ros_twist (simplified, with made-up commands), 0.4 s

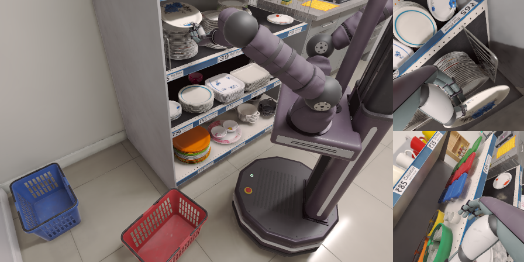R 367 -393 1390, 100 -9 -3, -9 -96 -26, 114, tips 15 -24 137, 21 109 141, 4 109 141, -13 110 136, -28 111 118. L 657 -170 1110, 77 -52 38, -32 21 93, 0, tips 15 -35 139, 21 -50 140, 4 -51 140, -12 -47 137, -28 -49 121. Camera 225 990 1542, 25 -70 -67, -94 -33 0

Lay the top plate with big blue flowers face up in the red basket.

right_twist: {linear: {x: 0.001, y: 0.000, z: 0.000}, angular: {x: 0.00, y: 0.00, z: 0.00}}
right_gripper: {position: 0.114}
right_thumb: {thumb_x: 0.000, thumb_y: 0.000, thumb_z: 0.000}
right_index: {index_x: 0.000, index_y: 0.000, index_z: 0.000}
right_middle: {middle_x: 0.000, middle_y: 0.000, middle_z: 0.000}
right_ring: {ring_x: 0.000, ring_y: 0.000, ring_z: 0.000}
right_little: {little_x: 0.000, little_y: 0.000, little_z: 0.000}
left_twist: {linear: {x: -0.101, y: 0.091, z: 0.057}, angular: {x: 0.11, y: 0.24, z: 0.13}}
left_gripper: {position: 0.000}
left_thumb: {thumb_x: 0.000, thumb_y: 0.000, thumb_z: 0.000}
left_index: {index_x: 0.000, index_y: 0.000, index_z: 0.000}
left_middle: {middle_x: 0.000, middle_y: 0.000, middle_z: 0.000}
left_ring: {ring_x: 0.000, ring_y: 0.004, ring_z: -0.002}
left_little: {little_x: 0.000, little_y: 0.000, little_z: 0.000}
